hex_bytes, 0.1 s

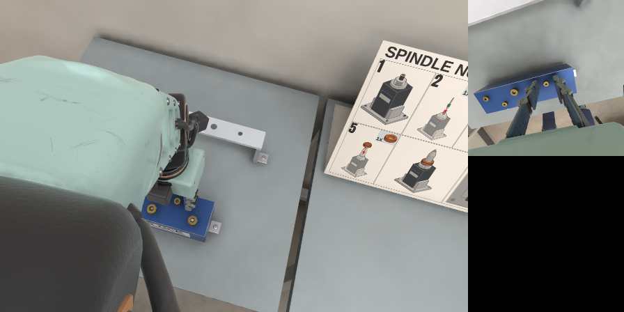R -63 621 194, 0 100 0, 97 0 -26, 36. Base. Camera 703, 6 91 41, 100 -7 0

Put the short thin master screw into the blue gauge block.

8008007EF800800800BC6800800800
